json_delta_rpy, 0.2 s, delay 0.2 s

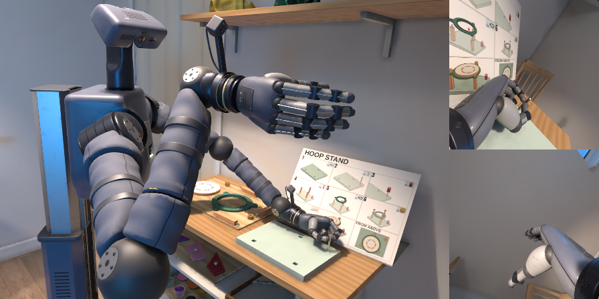R 428 -470 555, 99 -13 0, -13 -99 -7, 96, tips 15 -12 123, 21 106 124, 4 106 125, -13 107 122, -28 104 102. L 675 -33 59, 5 -96 -28, -100 -2 -9, 0, tips 18 -36 106, 19 -52 107, 7 -45 64, -10 -43 57, -22 -41 52. Base. Camera 227 -932 600, 11 96 -26, 99 -10 4

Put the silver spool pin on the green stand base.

{}
